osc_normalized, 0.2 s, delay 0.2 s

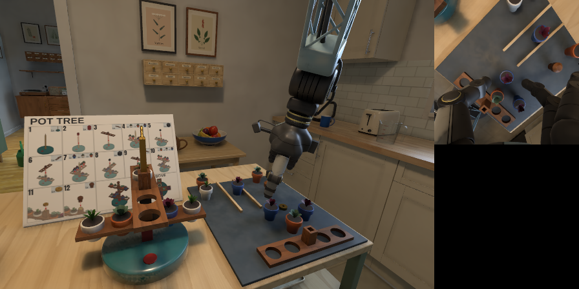R 622 -78 127, 20 7 -98, 49 -87 4, 64, tips 0 -45 175, 30 124 157, 0 42 178, -30 124 157. Camera 285 389 399, 75 -59 -29, -60 -80 5

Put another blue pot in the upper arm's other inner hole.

[-0.001, -0.002, -0.040, 0.000, 0.000, 0.000, 0.16, 0.000, 0.000, 0.000, 0.000, 0.000, 0.000, 0.000, 0.000, 0.000, 0.000, 0.000, 0.000]
